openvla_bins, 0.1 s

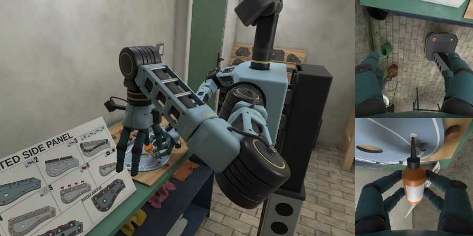R -100 138 1076, -71 60 -38, 64 32 -70, 29, tips 19 -23 130, 19 23 131, -19 23 131, -19 -23 131. L -87 88 614, -4 92 38, 35 -35 87, 112, tips 19 66 131, 19 -66 131, -19 -66 131, -19 66 131. Base. Camera 1444, 5 -92 -38

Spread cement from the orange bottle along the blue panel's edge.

130 126 133 128 128 128 32 128 128 128 128 128 128 128 128 128 128 128 128 128 128 128 128 128 128 255 128 128 128 128 128 128 128 128 128 128 128 128 128 128 128
